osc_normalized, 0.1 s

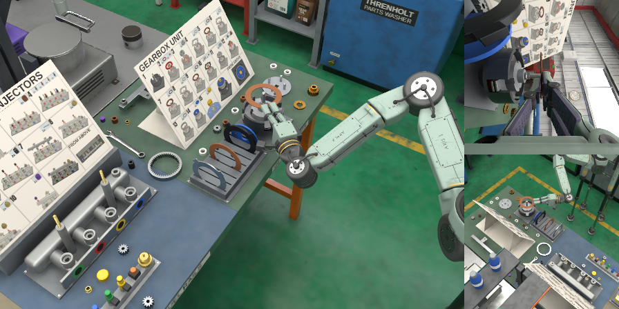R 832 -147 136, 76 -65 0, 0 0 100, 2. Base. Camera 378 768 1143, 35 -54 -77, -85 -53 -1

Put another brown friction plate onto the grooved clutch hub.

[0.000, -0.001, -0.021, 0.000, 0.000, 0.000, 1.00, 0.000, 0.000, 0.000]
